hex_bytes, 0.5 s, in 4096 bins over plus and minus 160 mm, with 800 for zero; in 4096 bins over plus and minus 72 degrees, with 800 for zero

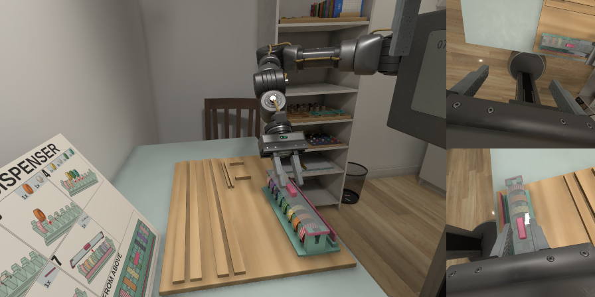R 149 287 493, 9 71 -70, -99 0 -13, 32. L 226 -2 262, 0 100 0, -6 0 100, 110. Camera 389, -1 37 93, 100 4 0

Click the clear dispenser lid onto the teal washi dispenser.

9387FF3D2800800800B61800800800800800800000
